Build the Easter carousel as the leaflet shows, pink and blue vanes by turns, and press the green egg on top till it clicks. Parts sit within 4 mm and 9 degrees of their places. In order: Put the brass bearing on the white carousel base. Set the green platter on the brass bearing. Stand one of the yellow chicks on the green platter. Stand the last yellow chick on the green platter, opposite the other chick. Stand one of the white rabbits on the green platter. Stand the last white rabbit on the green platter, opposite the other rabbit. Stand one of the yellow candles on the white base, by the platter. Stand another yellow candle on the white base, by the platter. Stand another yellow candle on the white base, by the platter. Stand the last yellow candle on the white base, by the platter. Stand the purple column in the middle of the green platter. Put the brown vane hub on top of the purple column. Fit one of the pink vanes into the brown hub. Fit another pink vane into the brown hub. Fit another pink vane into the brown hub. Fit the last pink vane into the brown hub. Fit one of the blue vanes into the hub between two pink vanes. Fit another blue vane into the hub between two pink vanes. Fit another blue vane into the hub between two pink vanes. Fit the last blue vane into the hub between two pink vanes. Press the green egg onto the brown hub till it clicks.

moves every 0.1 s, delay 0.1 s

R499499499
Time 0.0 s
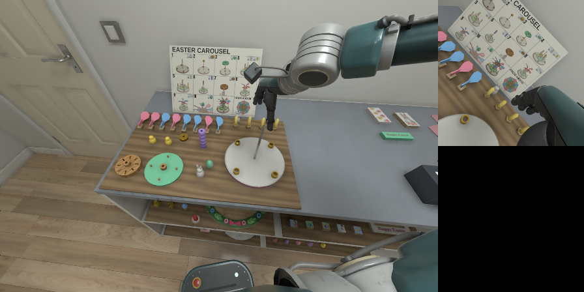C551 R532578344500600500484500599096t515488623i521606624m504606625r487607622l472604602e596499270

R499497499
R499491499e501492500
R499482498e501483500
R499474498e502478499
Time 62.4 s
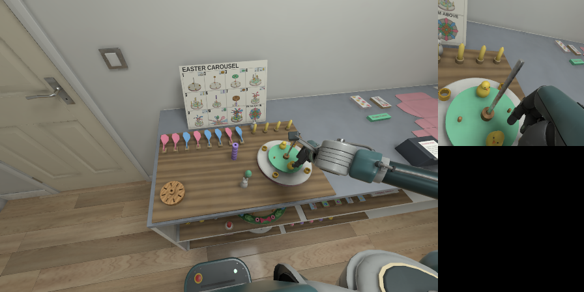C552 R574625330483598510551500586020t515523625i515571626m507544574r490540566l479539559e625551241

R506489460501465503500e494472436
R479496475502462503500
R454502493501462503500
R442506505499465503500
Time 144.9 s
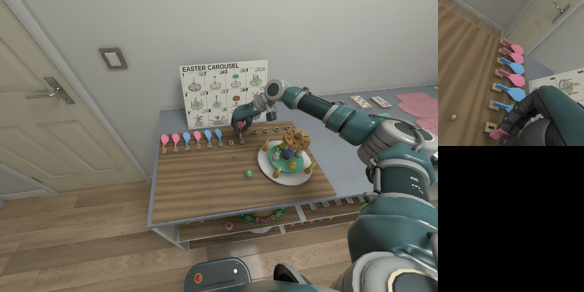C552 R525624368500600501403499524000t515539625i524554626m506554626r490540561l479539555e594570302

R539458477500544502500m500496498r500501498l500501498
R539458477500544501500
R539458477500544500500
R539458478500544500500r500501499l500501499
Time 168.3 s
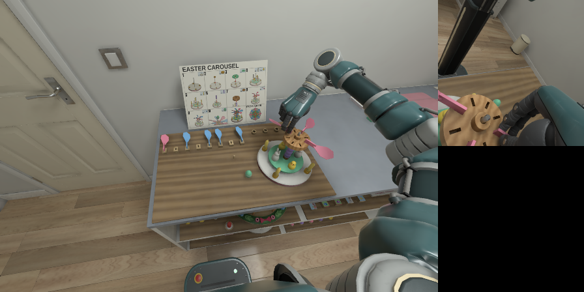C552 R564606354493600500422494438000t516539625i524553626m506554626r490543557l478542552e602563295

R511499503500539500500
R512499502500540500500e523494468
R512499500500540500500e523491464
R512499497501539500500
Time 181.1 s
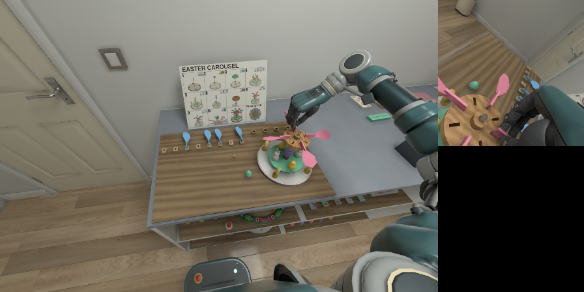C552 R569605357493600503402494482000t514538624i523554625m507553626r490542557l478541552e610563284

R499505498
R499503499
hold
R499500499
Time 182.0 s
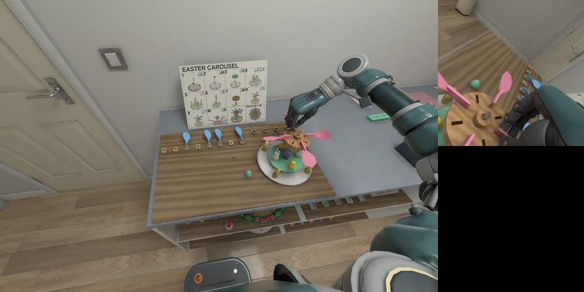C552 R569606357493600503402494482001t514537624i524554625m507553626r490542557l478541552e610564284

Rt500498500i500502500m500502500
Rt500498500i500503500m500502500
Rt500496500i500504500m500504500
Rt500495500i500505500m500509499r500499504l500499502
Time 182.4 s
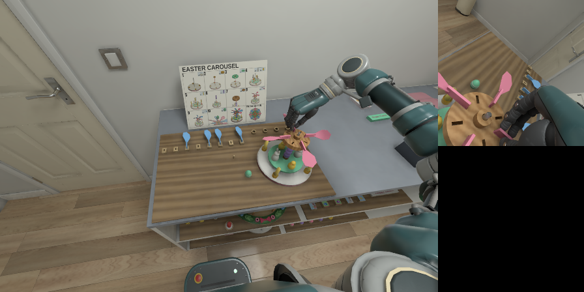C552 R569606357493600503402494482008t514534625i523558625m507556626r490542557l478541552e611564284

Rt501497500i500504500m500507499l501497503
Ri500503500l501498504
Rr500500502l501498503
R499492499r500500502l500500502
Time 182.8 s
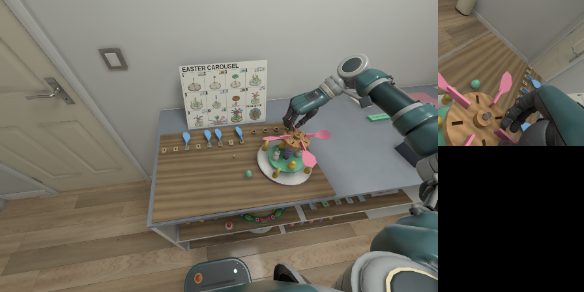C552 R569606357493600503402494482016t515531624i523562625m507563625r490541561l479539556e611564284

R499483499r500500502l500500502
R490481503499500500500m500499500r500500502
R476486509497501499500r500500502l500500502
R462498517495501497500r500500502e478500529
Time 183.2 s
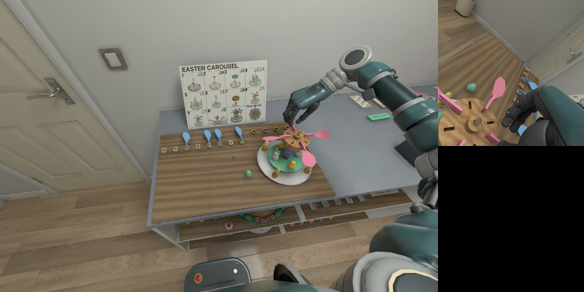C552 R566601358493600502402494482016t515531625i524562625m507563625r490541564l479539558e610563286

R453512521493501496500
R451524522493501496500r500499501
R453532521493501497500
R457537519494501497500
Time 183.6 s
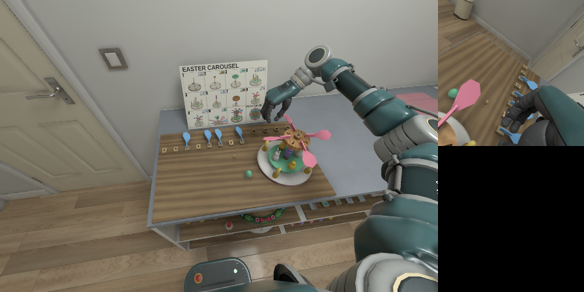C552 R546609367498600490401497484016t515531625i524562625m507562625r490540566l478539559e594566302

R461541517495500497500
R463543515495500498500e456515525
R464543515495501498500e451514524
R472538512497501498500
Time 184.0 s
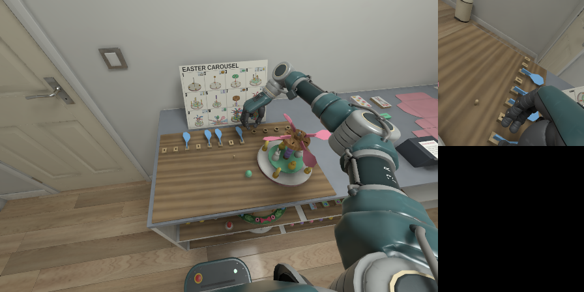C552 R532624373501598483401499485016t515531625i524562625m507562625r490540566l479539559e581571311

R482532506499500498500
R493521501
hold
hold
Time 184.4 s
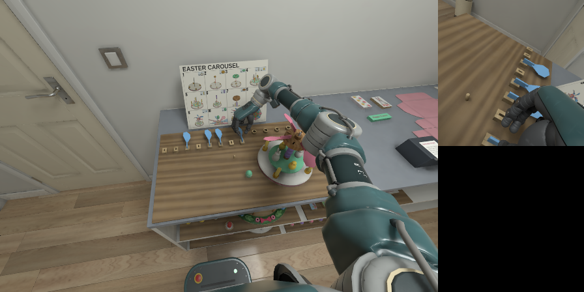C552 R526636376503598480401500485016t515531625i524562625m507562625r490540566l479539559e568576315

hold
R498499498500500500500
hold
R499502498
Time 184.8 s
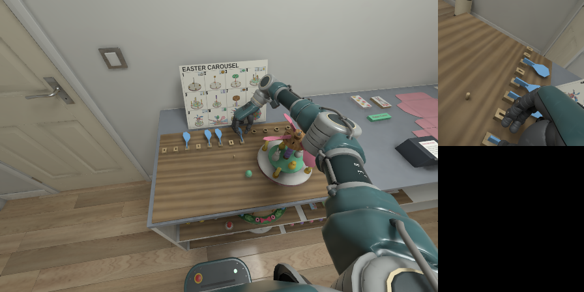C552 R526636376503598480401500485016t515531624i524562625m507562625r490540566l479539559e568576315

R499510498
R499517498500499500500
R498519498
R499516498
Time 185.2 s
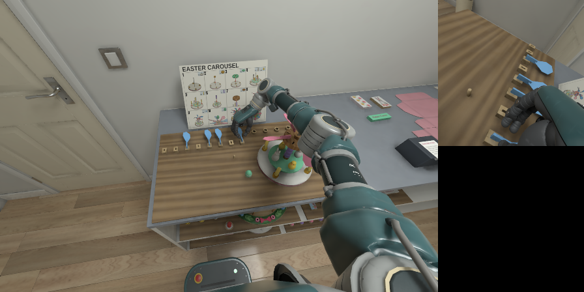C552 R526642376503598480401500484016t515531625i524562625m507562625r490540566l479539559e564579316

R499509497
hold
hold
hold
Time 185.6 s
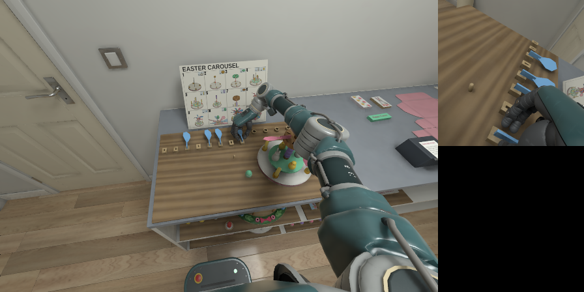C552 R526645376503598480401500484016t515531624i524562625m507562625r490540566l479539559e564580316

Rt500504500i500497500m500496500
Rt500505500i500496500m500495500
Rt500505500i500495500m500495500
Rt500505500i500495500m500495500
Rt500505500i500495500m500495500
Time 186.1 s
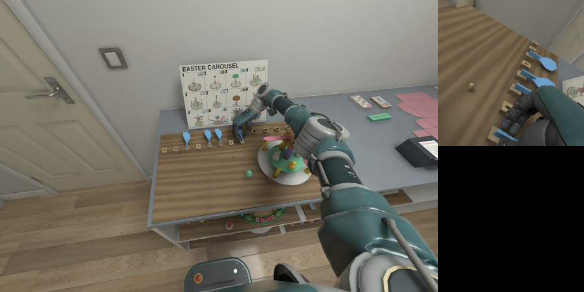C552 R526645376503598480401500484006t515536625i524558625m507557625r490540566l479539559e564580316

Rt500505500i500495500m500494500
R499496498t500500499i500495500m500499500
R499489498t500506498i499498499m499498498
R501478498500502500500t501510496i499498498m499497497r500500497l501501498
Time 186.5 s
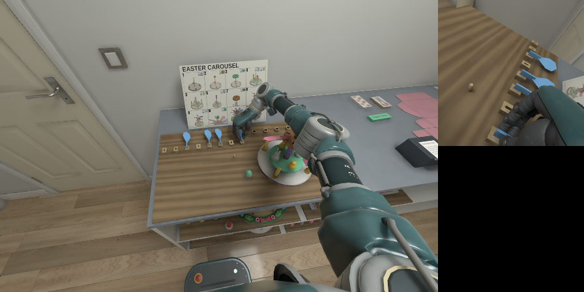C552 R526644376503598480401500484002t515537625i524553626m507554626r490540566l478539559e565579316

R505462495500507500500t501510497i499499499e529484494
R510449491500513500500i500497499m500496499r500500497l501500497
R515441487500520501500i499496499r500500497l500500498
R519438485500526501500m500495498r500500497l500500498
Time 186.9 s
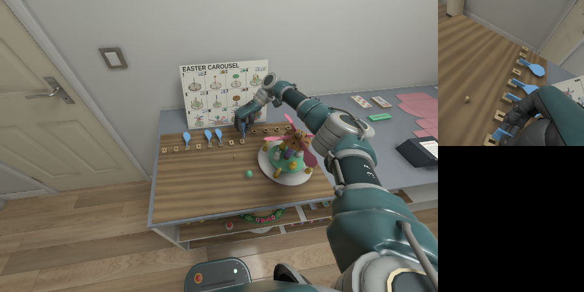C552 R528630375502598480400500493000t515539624i524555626m506554625r490540563l479539557e576574312

R521437484500529501500r500500497l500500498e552475468
R522438482500531501500e548475464
R525443479500536501500r500501498l500501498e547475457
R530450477500541501500
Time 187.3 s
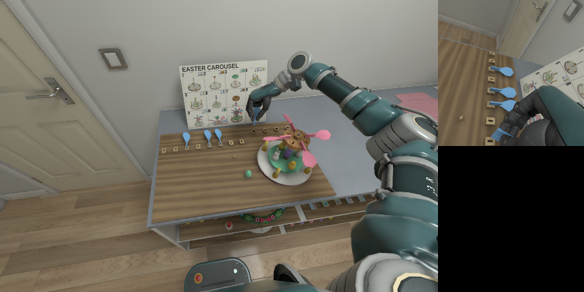C552 R536605369493598482406499533000t515539624i523554626m507554626r490540560l479539554e598564299

R533463474500545501500
R533476473500547501500r499501499l500501499
R533489473500547501500
R532496473501547500500
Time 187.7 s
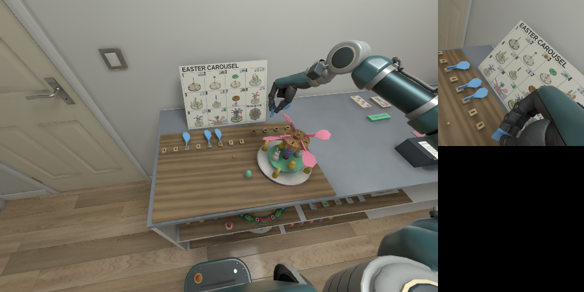C552 R551588358482598493450497587000t515539624i523554626m507554626r490541558l478541552e618556271

R532500473501548500500
R532499473501548500500
R533499474500548500500
R532503475500546500500
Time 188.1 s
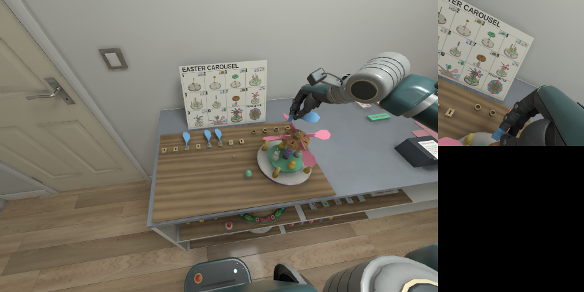C552 R565588348481598508516495599000t515539624i523554626m507554626r490541558l478541552e623553255

R528514478500542499500
R522526482500533499500
R512533490499519499500
R504532495
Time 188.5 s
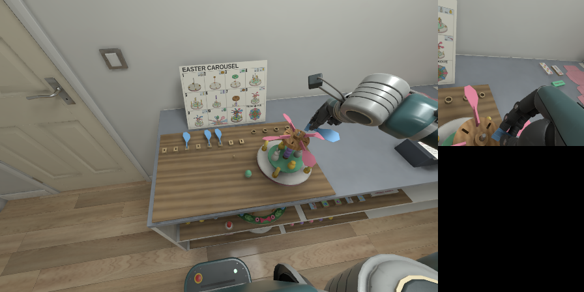C552 R577595341488598517564495577000t515539624i523554626m507554626r490541558l478541552e623553253

R499519498
hold
hold
R500501497502497497500
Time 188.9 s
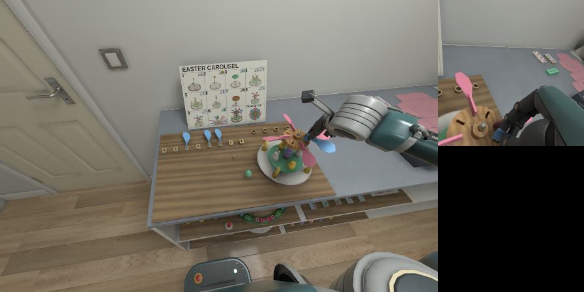C552 R577602340489598516566495575000t515539624i523554626m507554626r490541558l478541552e623554253

R501502496504495494500
R501502495503496495500
hold
hold
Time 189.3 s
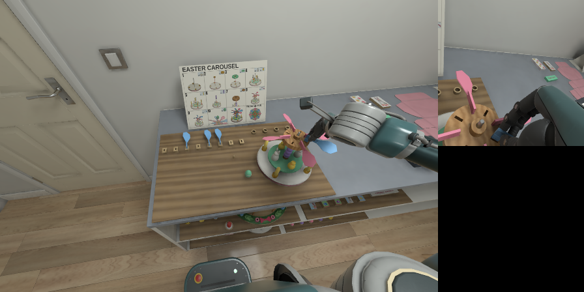C552 R578602339493598519562489578000t515539624i523554626m507554626r490541558l478541552e624553251

hold
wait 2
R499499499
R500500500500499501500
R500502500
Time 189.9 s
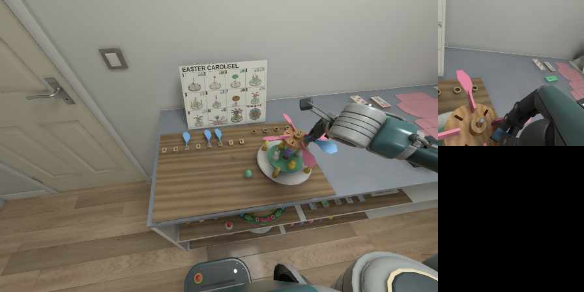C552 R578603340493598519561489578000t515539624i523554626m507554626r490541558l478541552e624553250

R500504499
R499504498
R499503499
R499504499
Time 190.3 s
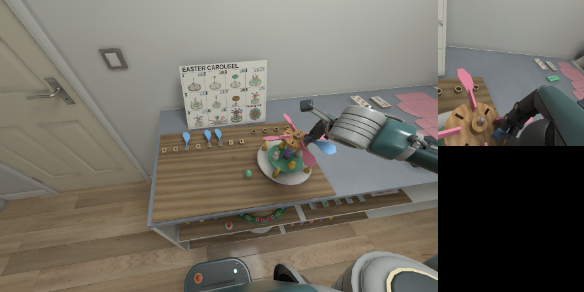C552 R578604340492598519561489579000t515539624i523554626m507554626r490541558l478541552e624553250

R499505499
R499506498t500507498i499495498r500501499
R499504498
R499502499
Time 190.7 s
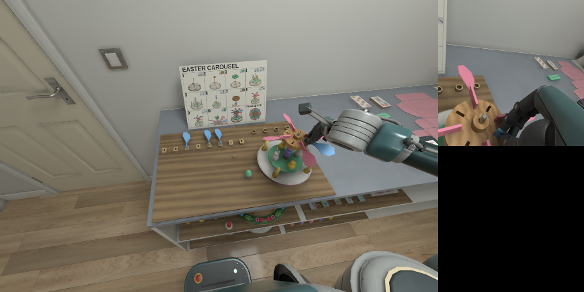C552 R578607340492598519561490578000t515538624i523554625m507553625r490542557l478541552e624553250

hold
hold
Ri500497499m499497499
Rt500503499i500499499m500498499
Rt500499500i499500500m501500500
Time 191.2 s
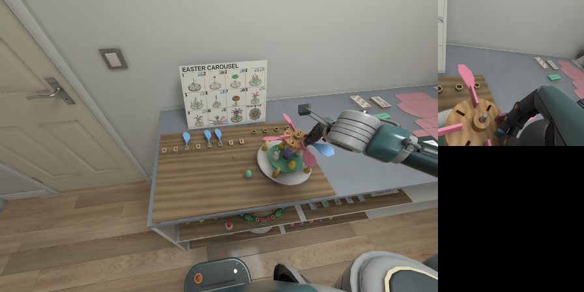C552 R578607340492598519561490578000t515538625i524554625m506554626r490542557l478541552e624553251

Ri499501500m500501500
Rt500498500i500502500m500502500
Rt500498500i500503500m500503500
Rt500496500i500504500m500504500
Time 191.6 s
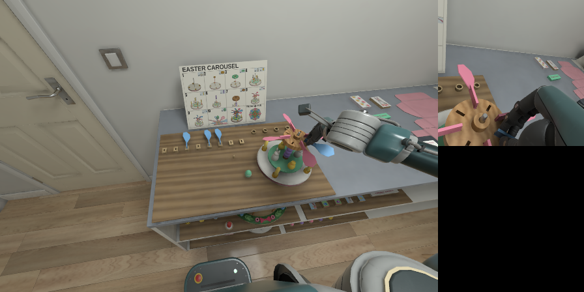C552 R578607340492598519561490578004t515536625i523556625m507555626r490542557l478541552e624553251

Rt500495500i500506500m500507500r500499504l501498502
Rl501498503
Ri501503500l501498503
Rm499501500r500500502l500500505
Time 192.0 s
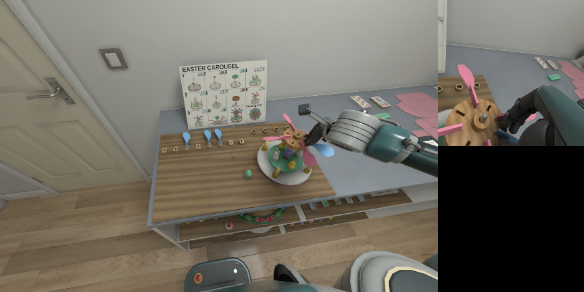C552 R578607340492598519561490578016t514531625i523562625m507562626r490541560l479539555e624553251

R499492498r500500502l500500504
R498483499r500500502
R490476503500493499500r500500502
R478476508499482499500r500500502l500500501
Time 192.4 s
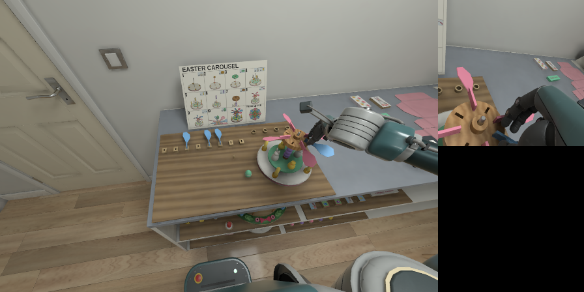C552 R578603340492598519561489579016t515531625i524562625m506563626r490541563l479539559e624553251

R465483514498470499500r500500502
R456491519497461498500
R451496522498457497500r500499501
R449499523498456497500
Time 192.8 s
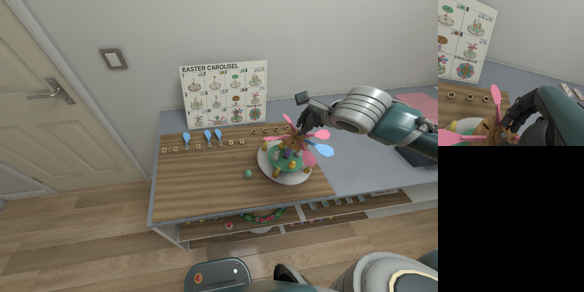C552 R563597346488599511519492598016t515531625i524562625m506563626r490541565l478539560e622555259

R448503522499455497500e488506540
R447509522499455497500e485505543
R448515521500456497500
R448523521500456497500
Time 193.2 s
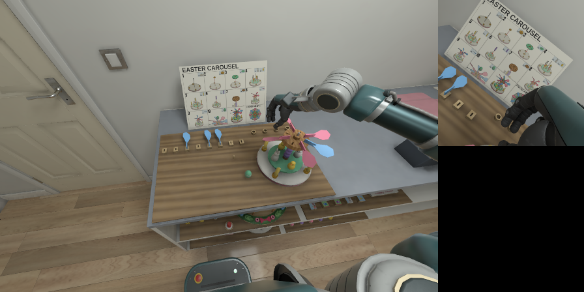C552 R542599355490599501456495590016t515531625i524562625m506563626r490540566l478539560e615558278

R450531520501457497500
R451537519502459497500
R453540517502460497500
R454541516502461497500
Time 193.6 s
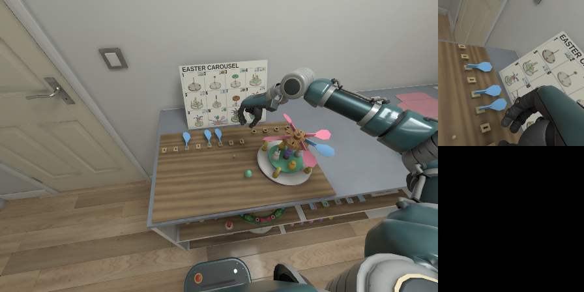C552 R524610363494600497417497555016t515531625i524562625m506563626r490540566l478539560e604563293

R456541516503462498500e445523540
R457540516504463498500e439520537
R466536512503470499500
R477531507502481499500
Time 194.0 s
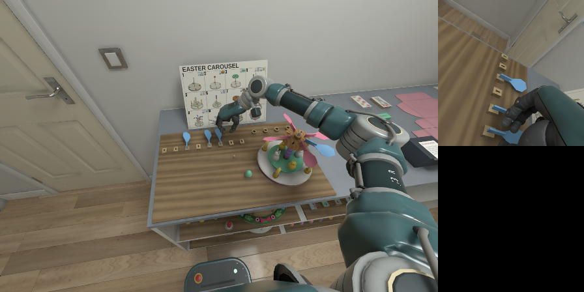C552 R504629370500600498400499497016t515531625i524562625m506563626r490540566l478539560e576575312

R491520503502491500500
R498508500
R500500499
hold
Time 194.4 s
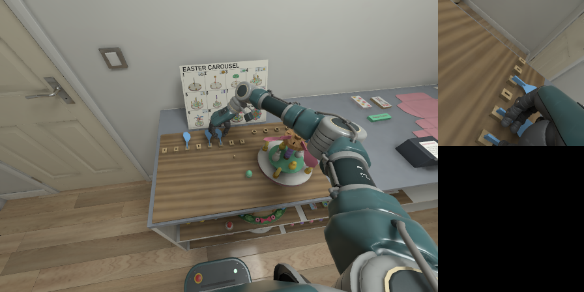C552 R501636372499600500401499485016t515531625i524562625m506563626r490540566l478539560e571578314

hold
hold
R499508499500500499500
R499516499500499499500
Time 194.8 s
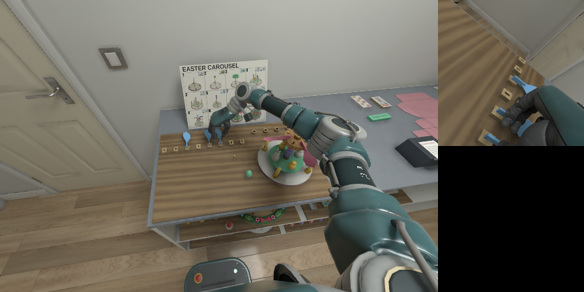C552 R501636372500600500401500485016t515531625i524562625m506563626r490540566l478539560e571578314

R499520498
R499517499
R500510498
hold
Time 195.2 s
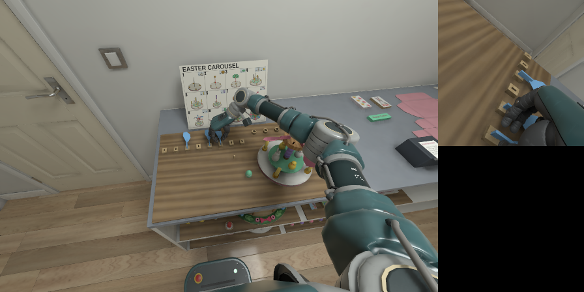C552 R500644372500600500401500484016t515531625i524562625m506563626r490540566l478539560e569582313

hold
R499499499
Rt500504500i500498500m500496500
Rt500506500i500495500m500494500
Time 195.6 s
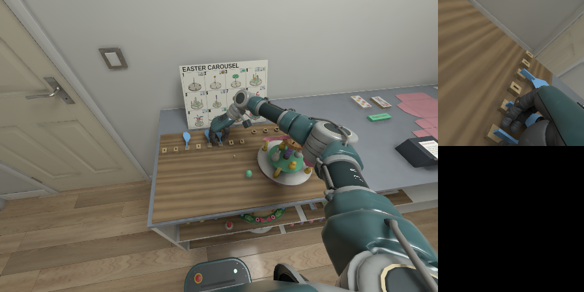C552 R501644372500600500401500484015t515532625i524562625m506562626r490540566l478539560e569582313

Rt500506500m500494500
Rt500506500i500495500m500494500
Rt500505500i500495500m500494500
Rt500506499i500495500m500495499
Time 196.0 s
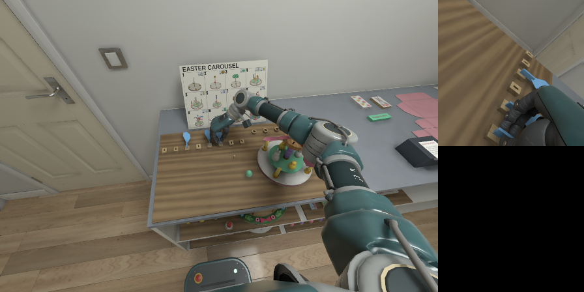C552 R500644372500600500401500484002t515538625i524556626m506555626r490540566l478539560e569582313

Rt500501499i500495500m500499499
Rt501507498i499498499m500497498
R499498499t501511496i499498498m500495497r500500497l501500497
R499491499t501511497m500495498
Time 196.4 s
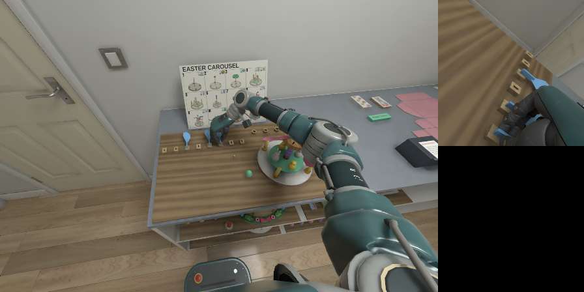C552 R501644372500600500401500484000t515539625i524554626m506554626r490540565l479539559e569581313

R500481499i499497499r500500497
R505468497500502500500i499496499r500500497l501500497e512485500
R512457495500504501500e522479497
R520449493501507501500m499494497r500500497
